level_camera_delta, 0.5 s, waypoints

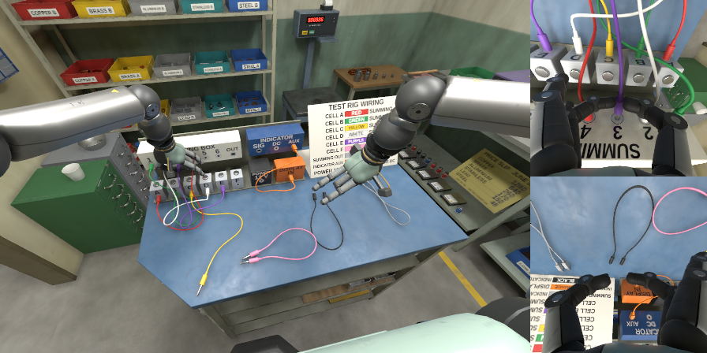R 247 476 409, -8 98 19, -93 0 -37, 20, tips 0 -20 129, 23 101 131, 0 18 131, -23 102 129. L -308 528 532, -8 96 26, -98 -3 -21, 7, tips 0 14 129, 23 -77 146, 0 -11 131, -23 -77 145. Base. Camera 1514, 0 73 69, 100 0 0

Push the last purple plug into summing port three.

R500500500500500500501t500499501i500504496m500500500r500501499 L498500511500500500493t500487492i500500500m500520487r500500500 B500500500
